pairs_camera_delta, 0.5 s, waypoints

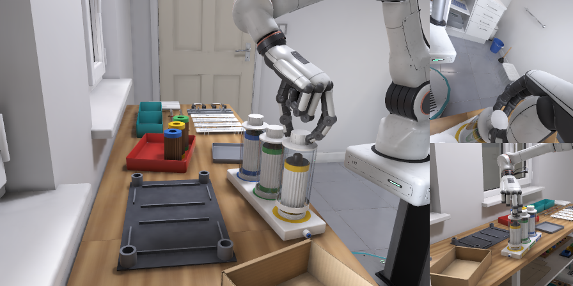R 197 -27 808, -2 94 34, 82 21 -53, 33, tips 21 38 176, 34 92 178, 8 93 178, -15 61 79, -31 59 72. Base. Camera 484, 3 -94 -33

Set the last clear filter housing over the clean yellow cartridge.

position x=+0 y=+3 z=+1 rotation rx=-0.2 ry=+0.0 rz=+0.1 grip=-15 thumb thumb_x=+7 thumb_y=+48 thumb_z=-19 index index_x=-4 index_y=-27 index_z=-9 middle middle_x=+0 middle_y=-22 middle_z=-10 ring ring_x=+0 ring_y=+0 ring_z=+0 little little_x=+1 little_y=+0 little_z=+0 | base forward=+0 left=+0 turn_left=+0.0
